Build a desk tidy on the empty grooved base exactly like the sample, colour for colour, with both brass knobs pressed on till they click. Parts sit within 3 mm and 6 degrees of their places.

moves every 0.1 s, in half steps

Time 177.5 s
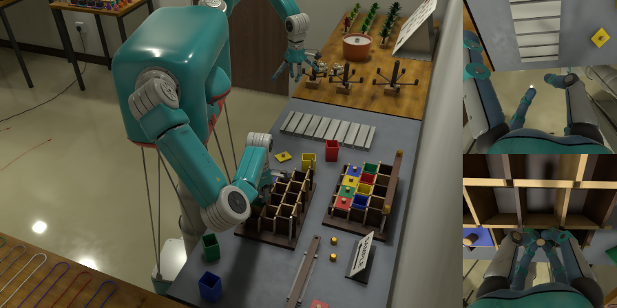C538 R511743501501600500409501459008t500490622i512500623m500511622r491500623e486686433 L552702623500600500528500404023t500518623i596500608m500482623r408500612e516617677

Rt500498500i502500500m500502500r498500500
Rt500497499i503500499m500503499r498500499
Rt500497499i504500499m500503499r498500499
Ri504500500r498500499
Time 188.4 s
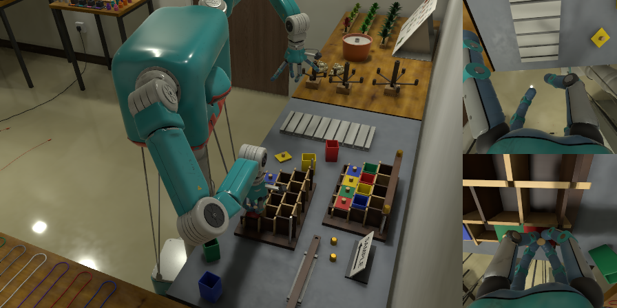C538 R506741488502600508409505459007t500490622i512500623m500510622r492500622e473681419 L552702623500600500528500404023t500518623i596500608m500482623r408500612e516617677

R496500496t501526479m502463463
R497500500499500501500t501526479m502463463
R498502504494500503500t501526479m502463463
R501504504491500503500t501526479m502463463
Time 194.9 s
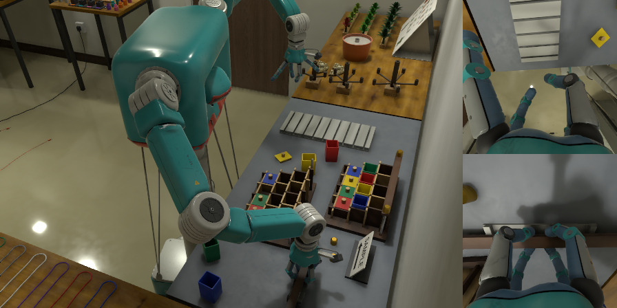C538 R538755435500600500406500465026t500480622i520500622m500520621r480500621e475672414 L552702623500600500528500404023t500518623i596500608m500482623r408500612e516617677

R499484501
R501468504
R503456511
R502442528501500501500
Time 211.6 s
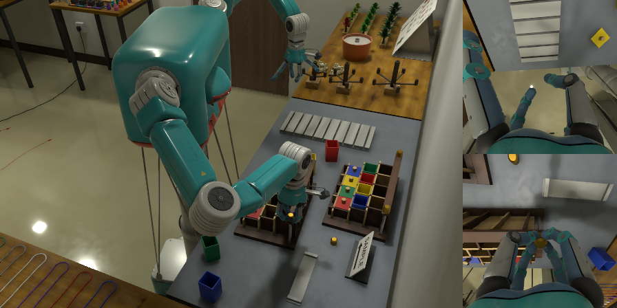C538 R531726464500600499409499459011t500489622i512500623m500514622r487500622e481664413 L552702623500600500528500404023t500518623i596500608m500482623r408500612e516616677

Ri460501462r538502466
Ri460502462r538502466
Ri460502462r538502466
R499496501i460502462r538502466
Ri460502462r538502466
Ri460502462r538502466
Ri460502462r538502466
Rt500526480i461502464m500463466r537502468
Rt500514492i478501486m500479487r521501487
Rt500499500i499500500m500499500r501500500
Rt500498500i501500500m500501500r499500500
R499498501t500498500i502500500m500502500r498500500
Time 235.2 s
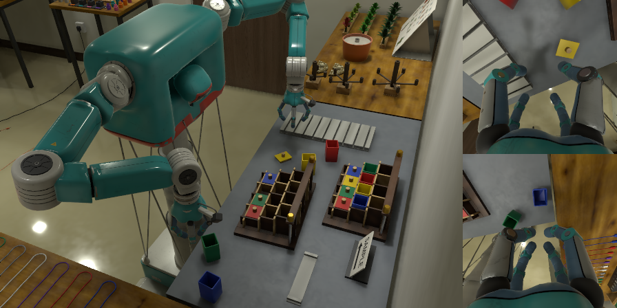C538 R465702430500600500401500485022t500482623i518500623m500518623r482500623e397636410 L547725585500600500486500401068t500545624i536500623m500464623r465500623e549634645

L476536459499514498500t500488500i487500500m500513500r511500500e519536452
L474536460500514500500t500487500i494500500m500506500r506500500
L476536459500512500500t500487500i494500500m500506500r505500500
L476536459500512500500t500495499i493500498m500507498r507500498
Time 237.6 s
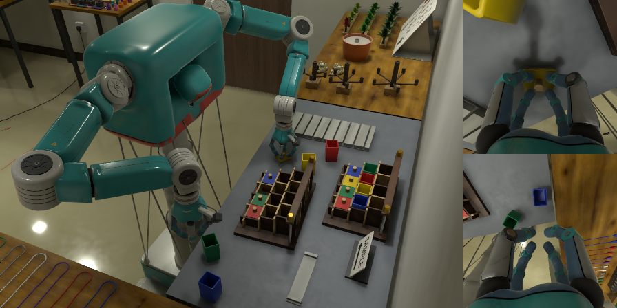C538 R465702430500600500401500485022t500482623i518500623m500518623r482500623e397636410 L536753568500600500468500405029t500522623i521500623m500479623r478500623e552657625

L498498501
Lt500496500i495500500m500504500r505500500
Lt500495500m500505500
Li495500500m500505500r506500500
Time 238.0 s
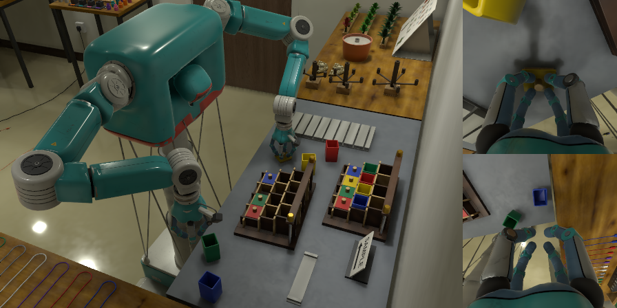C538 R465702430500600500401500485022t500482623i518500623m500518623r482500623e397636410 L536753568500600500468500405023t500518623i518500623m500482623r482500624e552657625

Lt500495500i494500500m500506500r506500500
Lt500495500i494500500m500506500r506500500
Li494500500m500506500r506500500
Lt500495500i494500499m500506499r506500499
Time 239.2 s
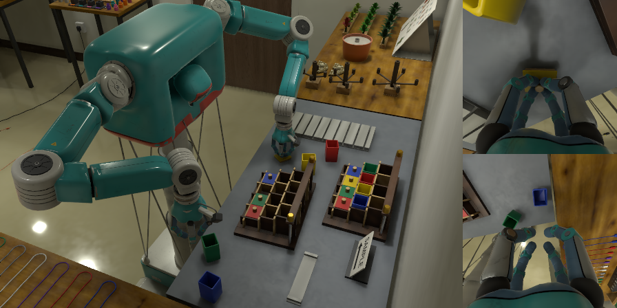C538 R465702430500600500401500485022t500482623i518500623m500518623r482500623e397636410 L536753568500600500468500405007t500510621i510500623m500490623r490500623e552657625

hold
L500492500
L500484500
L498474497500498500500
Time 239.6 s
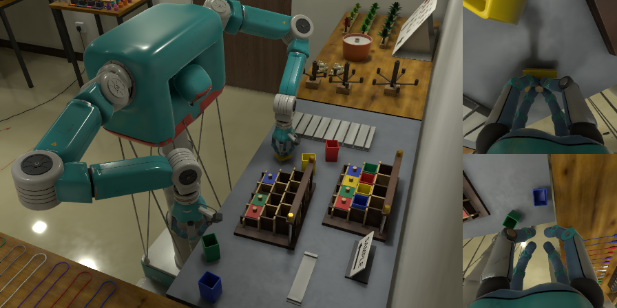C538 R465702430500600500401500485022t500482623i518500623m500518623r482500623e397636410 L536751568500600500468500405007t500510621i510500623m500490623r490500623e552657625

L496464491500496500500e508478495
L489452472502490499500
L480446454502482499500
L470442431501474497500
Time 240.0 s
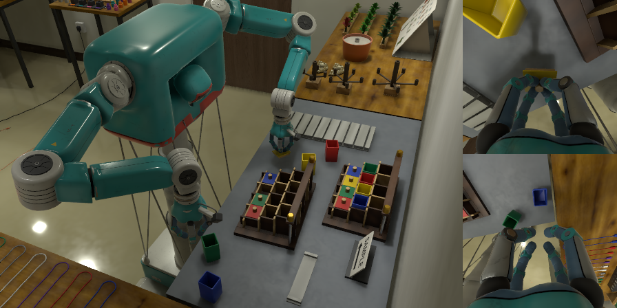C538 R465702430500600500401500485022t500482623i518500623m500518623r482500623e397636410 L533741561500600500478500402007t500510621i510500623m500490623r490500623e554653622

L465442416502466496500
L461450406503464498500
L459460403503462498500
L458474401503460498500e485514395
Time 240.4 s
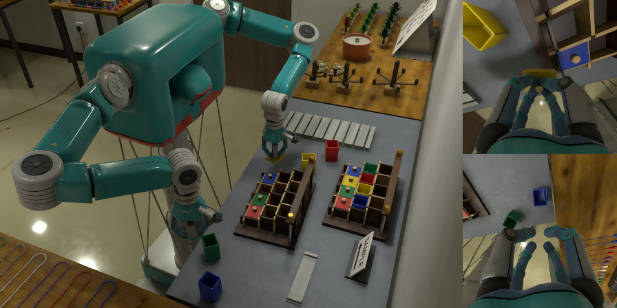C538 R465702430500600500401500485022t500482623i518500623m500518623r482500623e397636410 L525732540502600503506503400007t500510621i510500623m500490623r490500623e554655604

L457484399502460496500
L458490401502462496500
L462494411502466499500
L469502430502472499500
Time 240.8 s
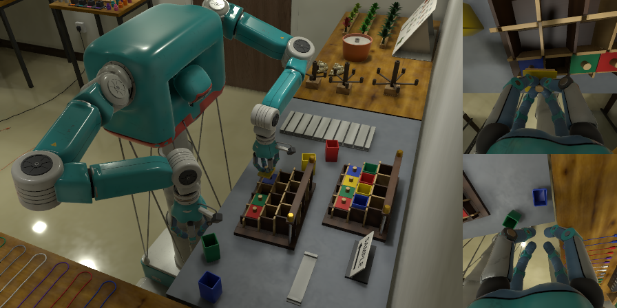C538 R465702430500600500401500485022t500482623i518500623m500518623r482500623e397636410 L516730519502600505533505406007t500510621i510500623m500490623r490500623e547659582

L476510449502480499500
L484518468500488500500
L492522484499494498500
L497520495
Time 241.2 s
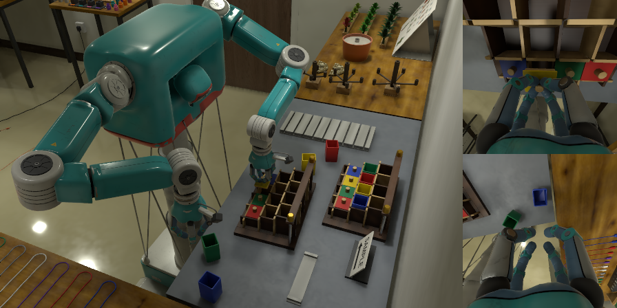C538 R465702430500600500401500485022t500482623i518500623m500518623r482500623e397636410 L514735513502600506541505409007t500510621i510500623m500490623r490500623e542662574

L497514499
L500506500
Lt500474480i461499462r538499461
hold
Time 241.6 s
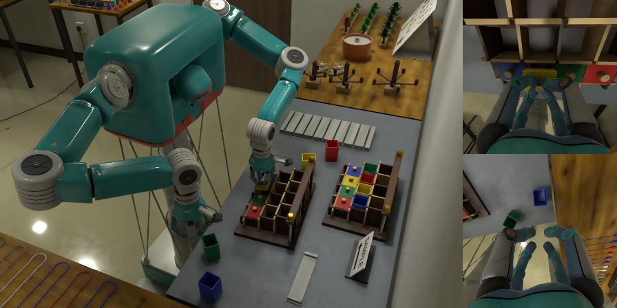C538 R465702430500600500401500485022t500482623i518500623m500518623r482500623e397636410 L514736513503600506540505409007t500510621i510500623m500490623r490500623e541664573

hold
L501500502500498500500
L502504503501498502500
L504506502499498503500
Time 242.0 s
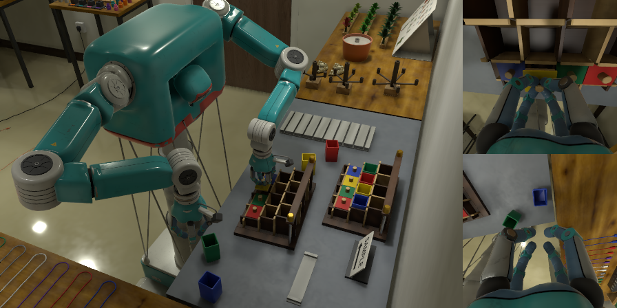C538 R465702430500600500401500485022t500482623i518500623m500518623r482500623e397636410 L514737513502600507541505409007t500510622i510500623m500490623r490500623e541664574

L506506501499498503500
L504506500501498502500
L504508500
L503508498
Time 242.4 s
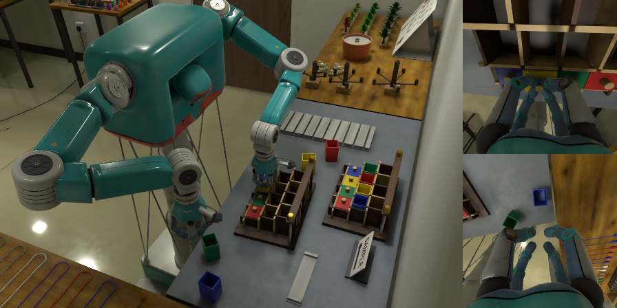C538 R465702430500600500401500485022t500482623i518500623m500518623r482500623e397636410 L516739513500600507542506410007t500510622i510500623m500490623r490500623e540665574

L503506498
L502504499
L500504500
L497502499
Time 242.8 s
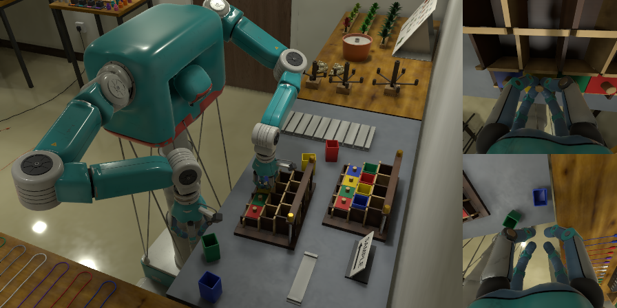C538 R465702430500600500401500485022t500482623i518500623m500518623r482500623e397636410 L516741513500600507542506410007t500510622i510500623m500490623r490500623e540666574

L495500496
L496502498497500499500
L498502501494500502500
L499504506491500504500
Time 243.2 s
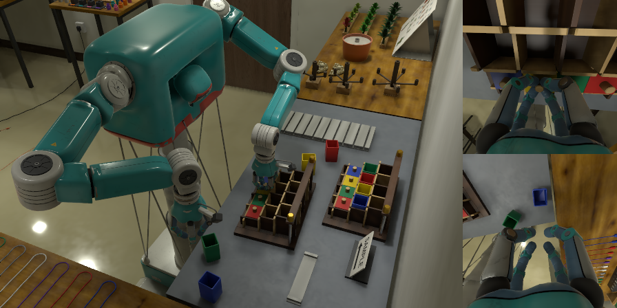C538 R465702430500600500401500485022t500482623i518500623m500518623r482500623e397636410 L516742512500600505542504409007t500510621i510500623m500490623r490500623e540666574

L499508506491500504500
L500506504i461499462m501539461r538499462
L498498501500500500500i461499461m501539460r538499462
L498498501i461499461m501539460r538499462
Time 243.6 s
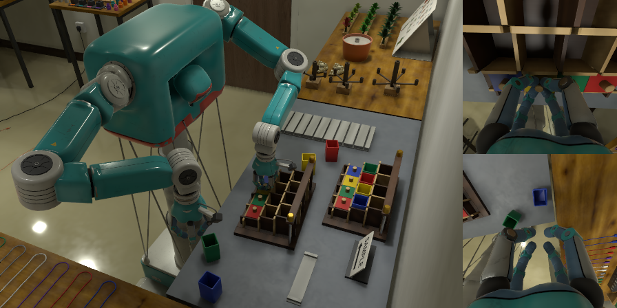C538 R465702430500600500401500485022t500482623i518500623m500518623r482500623e397636410 L516742513498600500542501409007t500510621i511500623m500490623r490500622e541667577

Li461499461m501539460r538499462
Li461499461m501539460r538499462
Li461499461m501539460r538499462
Li461499461m501539460r538499462
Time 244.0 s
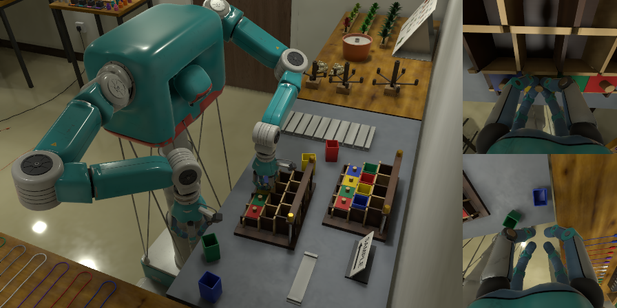C538 R465702430500600500401500485022t500482623i518500623m500518623r482500623e397636410 L516742513498600501542501409007t500510621i511500623m500490623r490500622e541667577

Lt500477482i463499466m501537465r536499467
L499498503t500489493i480499488m501520488r519499488
L499498503498500501500t500501500i500500501m500500501r500500501
Lt500502500i502500500m500498500r499500500
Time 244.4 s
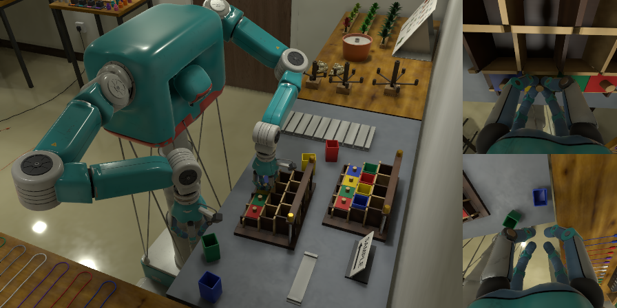C538 R465702430500600500401500485022t500482623i518500623m500518623r482500623e397636410 L516742513498600500542501409009t500511622i511500623m500489623r489500623e541667577

Lt500502499i503500499m500497499r498500499
Lt500502500i503500499m500497499r498500499
Lt500502500r498500499
hold
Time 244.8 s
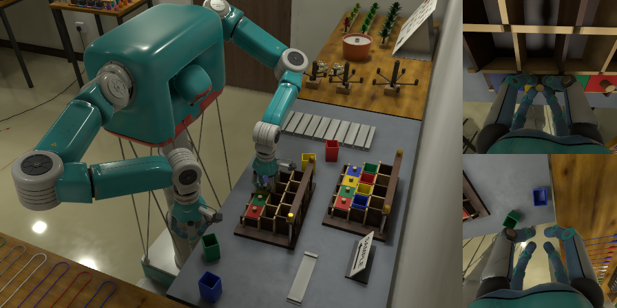C538 R465702430500600500401500485022t500482623i518500623m500518623r482500623e397636410 L516742513498600500542501409016t500514622i514500623m500485623r486500623e541667578

Lt500500499i502500500
Lt500499500
hold
hold
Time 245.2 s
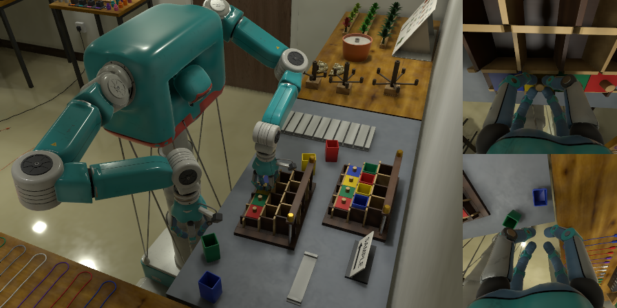C538 R465702430500600500401500485022t500482623i518500623m500518623r482500623e397636410 L516742513498600500542501409016t500514622i515500622m500485623r486500622e541667578

hold
R500506507500492500500t500501500i499500500m500499500r501500500 L500492500t500503500i506500501m500496500r496500500
R499516517500482500500t500507497i490500496m500489495r511500495 L500484500t500505501i507500501m500495500r494500501
R501530531500470500500t500503500i497500500m500498500r502500500 L498470501t500507501i507500501m500494500r493500501
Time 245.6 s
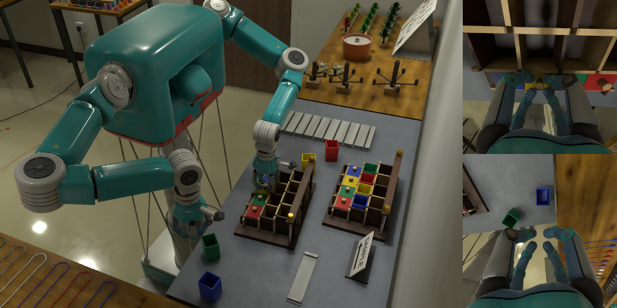C538 R465705432500600500403500476015t500485622i514500621m500513621r487500622e397638410 L516740513498600500542501409022t500517622i520500623m500482623r482500623e542666578

R501542542500456500500t500507497i490500495m500489495r511500495 L500460504i503500500
R502550548500448500500t500514492i481500488m500480488r520500487 L505454516r497500500
R503556553500444500500t500498501i503500502m500503502r497500502 L513450532
R502558556500442500500 L526454559t500501500
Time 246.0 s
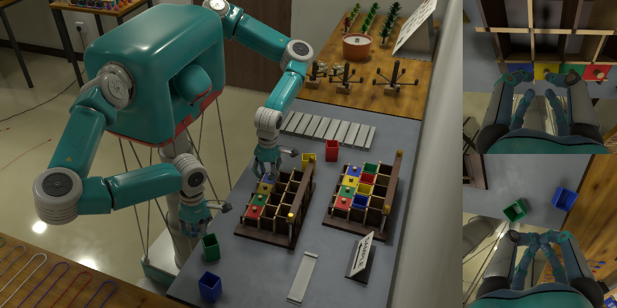C538 R466717443500600499420500440006t500490620i509500620m500509620r492500620e402648410 L518730518498600500542500409029t500521623i522500623m500479623r479500623e546661581

R502558556501442502500 L536458582t500497500i497500500m500503500r503500500
R503552553503444501500r495500502 L543460596502500499500t500493497i489500496m500511496r511500496
R501546547502450499500 L546462606t500497500i497500500m500503500r503500500
R500534533500464500500 L549462609t500492496i488500494m500512494r513500494
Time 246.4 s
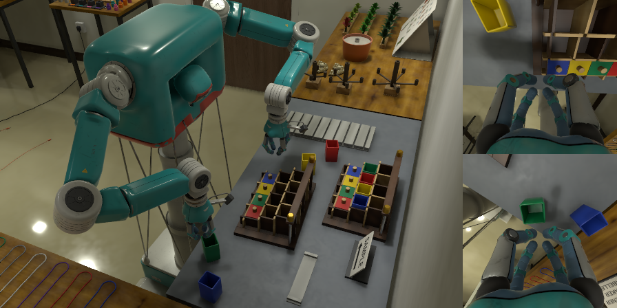C538 R467728454500600500449500414017t500485623i515500623m500515623r485500623e408659413 L528722539499600500542501409019t500517622i516500622m500485621r484500622e554654602

R500520522500478500500 L548462607500500500500t500484491i478500486m500522486r522500486
R499508510 L548462607t500502502i503500502m500496502r497500502
R498502504500498500500 L548462607
R498498501 L548462607m500489506
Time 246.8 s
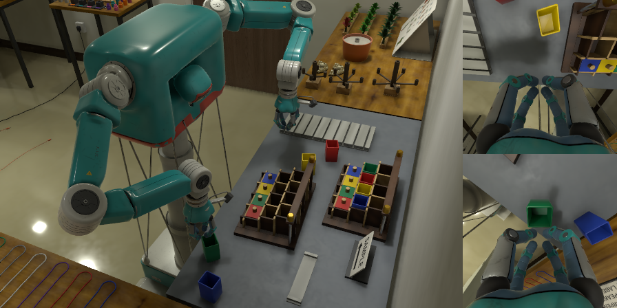C538 R467731456500600500455500411017t500485623i515500623m500515623r485500623e410661414 L538714563499600500542500409017t500516623i514500622m500485622r486500622e554644629

L548464607e469438610
L549462609e458432605
L548462605t500501500
L545464600r499500500
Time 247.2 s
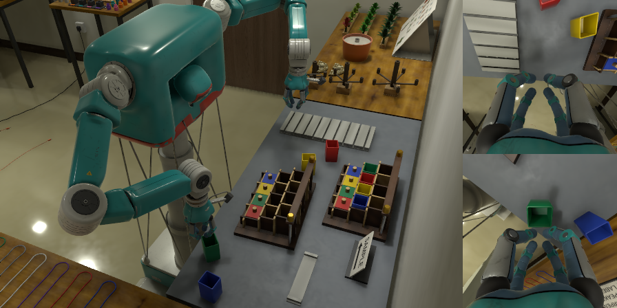C538 R467730456500600500455500411017t500485623i515500623m500515623r485500623e410661414 L549706586499600500542500409023t500518623i518500623m500482623r483500623e545630652

L537468588501500497500
L528476565
L519484540500500500500
L509492518
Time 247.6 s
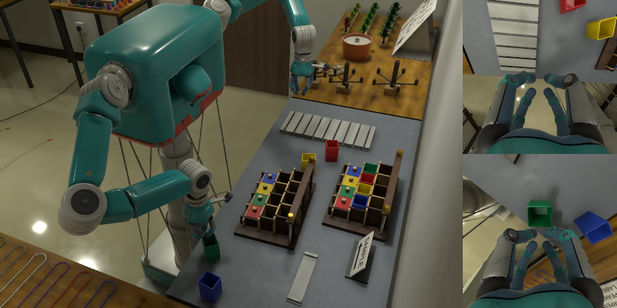C538 R467730456500600500455500411017t500485623i515500623m500515623r485500623e410661414 L554702598500600499542499409023t500518623i518500623m500482623r482500623e536622663

hold
L498498501
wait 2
R500506500 L500498500
R500516500500498500500
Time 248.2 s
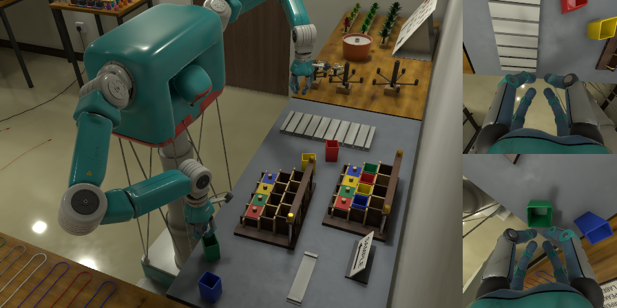C538 R467731455500600500455500411017t500485623i515500623m500515623r485500623e410662414 L555702599500600499542500409023t500518623i518500623m500482623r482500623e535622663

R500528500500496500500
R500536500
R501536502
R501530502
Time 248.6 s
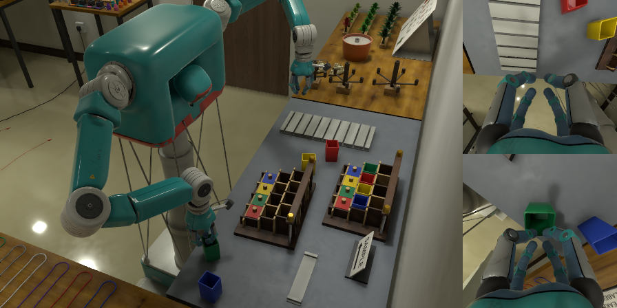C538 R467738456500600500456500410017t500485623i515500623m500515623r485500623e410666415 L555702599500600499542500409023t500518623i518500623m500482623r482500623e535622663

R498520501
R498512501
hold
hold
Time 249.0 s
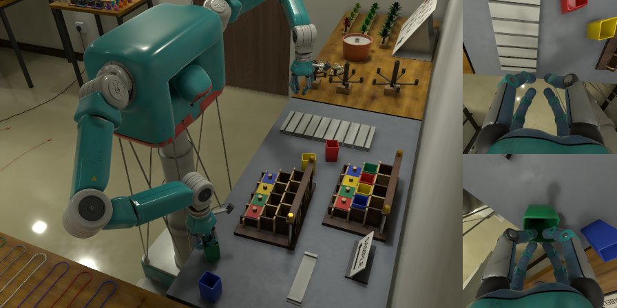C538 R467742456500600500456500410017t500485623i515500623m500515623r485500623e410668416 L555702599500600499542500409023t500518623i518500623m500482623r482500623e535622663

Rt500503500i496500500m500496500r505500500
Rt500504500m500495500
Rt500504500i495500500m500495500r506500500
Rt500504500i495500500m500494499r506500499
